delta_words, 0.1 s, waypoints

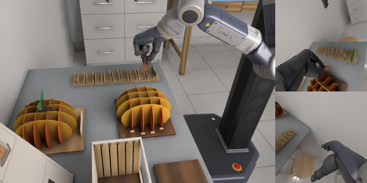R -59 287 1034, 0 100 0, -100 0 -8, 96, tips 15 -12 123, 21 106 124, 4 106 125, -13 107 122, -28 104 102. L 38 389 698, -6 100 5, 86 8 -51, 0, tips 15 -40 124, 17 -52 126, 6 -45 64, -10 -42 57, -22 -41 52. Base. Camera 539, 2 60 80, 100 -3 0

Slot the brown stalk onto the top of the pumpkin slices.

R up 1 tipaway 0t500500500 L near 38 cw 15 open 1t501494498i501506497m500500500r500500500l501501501 B500500500
